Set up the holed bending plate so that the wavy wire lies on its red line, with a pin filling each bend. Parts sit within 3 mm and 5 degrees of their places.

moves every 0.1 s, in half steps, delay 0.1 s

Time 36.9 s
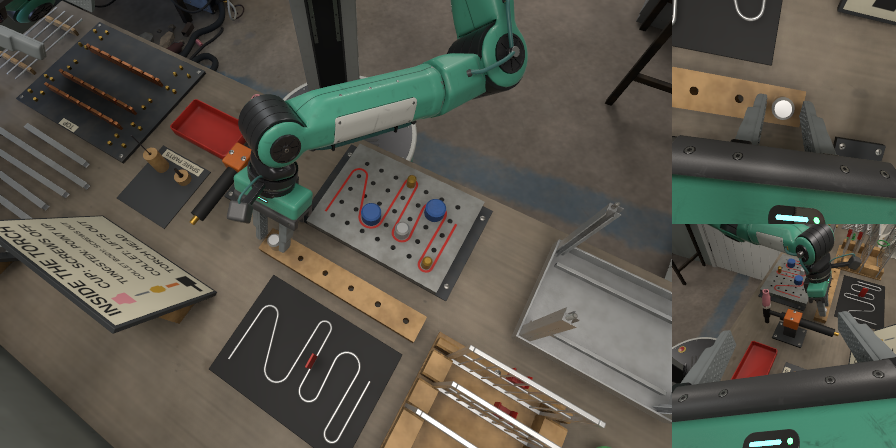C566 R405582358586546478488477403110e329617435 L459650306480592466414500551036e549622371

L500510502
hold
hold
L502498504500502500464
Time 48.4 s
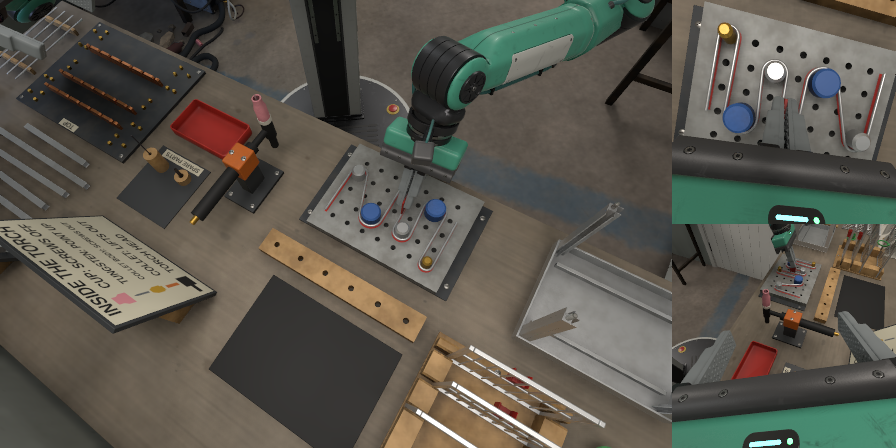C566 R405582358586546478488477403110e329617435 L515645319479590462413500549002e600618393

L502506502
hold
hold
L502502502500500500526
hold
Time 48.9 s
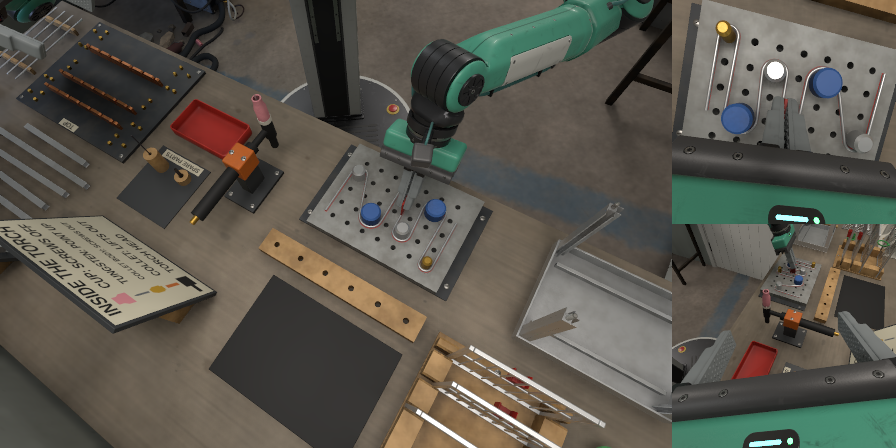C566 R405582358586546478488477403110e329617435 L515646319479590461413500549005e600619394

L500500502
hold
L500490502
L502474502
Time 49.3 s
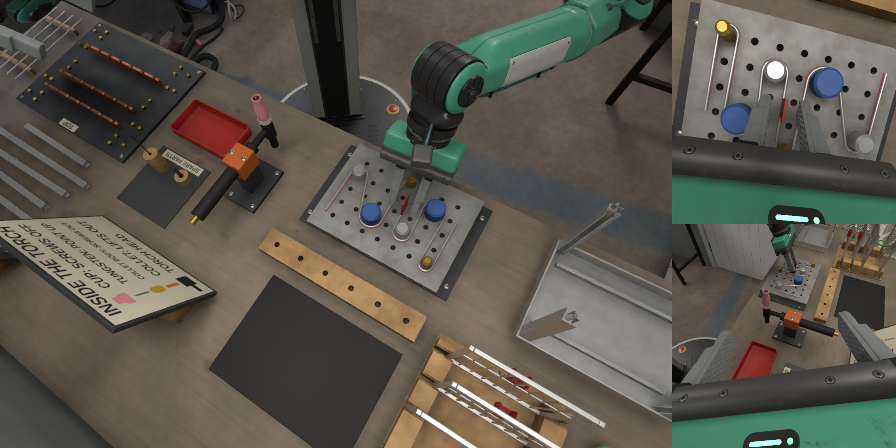C566 R405582358586546478488477403110e329617435 L515646319479590461413500549028e600619394

L502448502500500500540
L502420504500498500540
L502398506500500500540
L502388512500500500540
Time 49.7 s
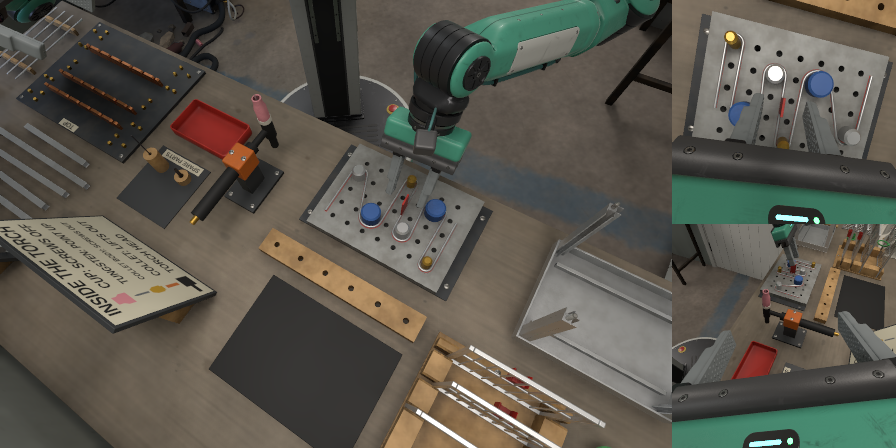C566 R405582358586546478488477403110e329617435 L515634319479590461412500548064e600613389

L502386514500500500538
L502390514
L502406512
L502432510
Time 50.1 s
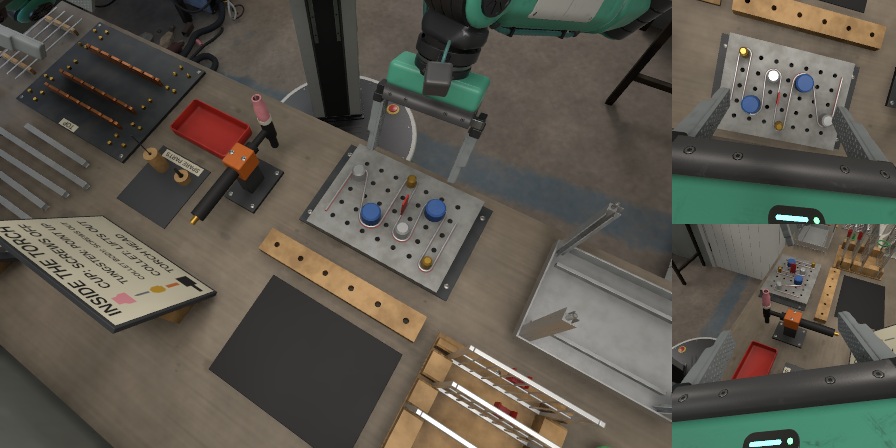C566 R405582358586546478488477403110e329617435 L515611322479590461412500548109e599604382

L502460506
L502482504
hold
hold
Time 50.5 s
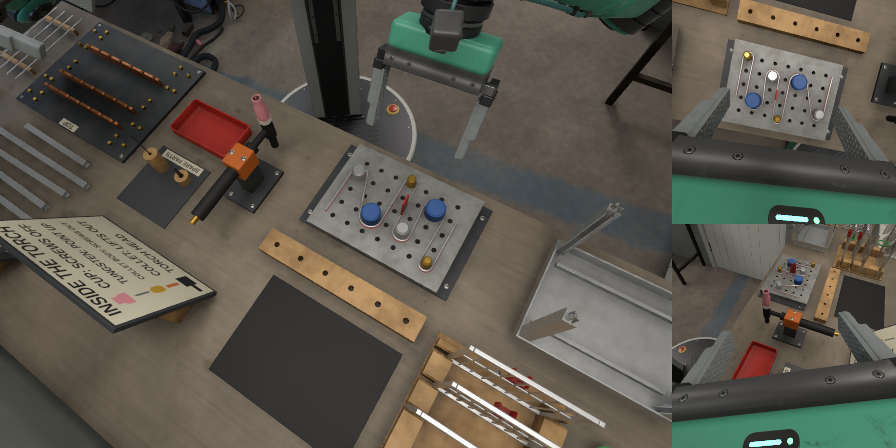C566 R405582358586546478488477403110e329617435 L515604323479590462412500548109e599601381

hold
L502498502
hold
hold
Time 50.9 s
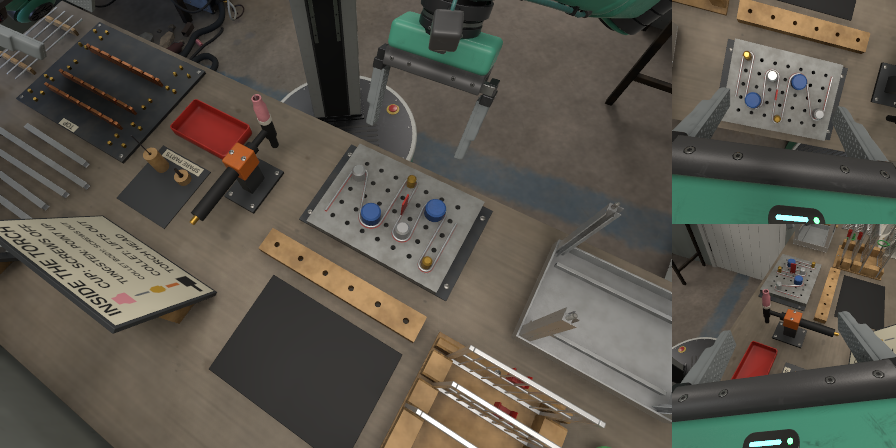C566 R405582358586546478488477403110e329617435 L515604323479590462412500548109e599601381

hold
hold
hold
hold
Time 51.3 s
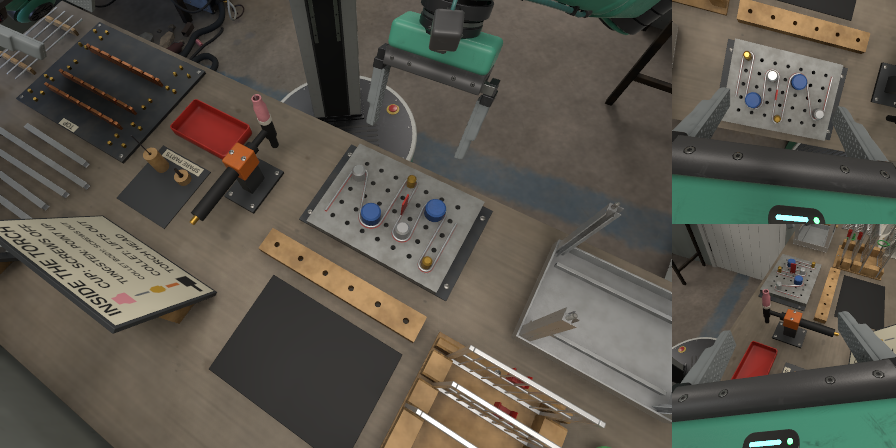C566 R405582358586546478488477403110e329617435 L515604323479590462412500548109e599601381

done
